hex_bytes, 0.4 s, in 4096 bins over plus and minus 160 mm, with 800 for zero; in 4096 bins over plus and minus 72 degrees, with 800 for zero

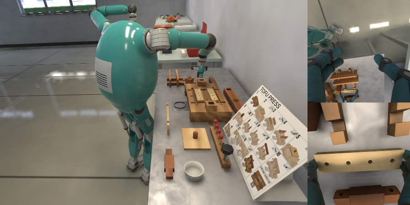R 347 664 1431, -1 100 1, 13 -1 99, 126, tips 0 -84 140, 12 86 139, -12 86 139. L -174 351 1642, 0 100 0, 26 0 97, 60, tips 0 39 146, 12 -38 147, -12 -38 147. Base. Camera 1418, -2 51 86, 100 5 0

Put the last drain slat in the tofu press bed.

80F7D641B8007FD7F100080080080080080080080080080080080080080080080084F800800800800800800800800800800800800
